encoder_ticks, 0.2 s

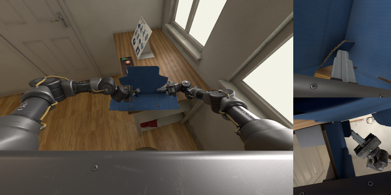R joints 58 20 -111 39 34 65 -98, 606 -90 866, -2 99 -13, -100 -2 -1, 3. L joints 67 30 -95 106 -43 -49 49, 564 101 862, 57 -25 -78, -81 -1 -59, 0. Torso joints 784. Base. Head 0 56. Camera 121 0 1468, 56 0 -83, 0 -100 0
2705,2281,781,2492,2431,2789,928,3,2813,2386,970,3254,1554,1487,2600,0,784,0,0,2048,2049,2684

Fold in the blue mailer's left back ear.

2706,2280,775,2489,2433,2788,926,0,2892,2396,1013,3301,1323,1672,2816,0,785,0,0,2048,2049,2684
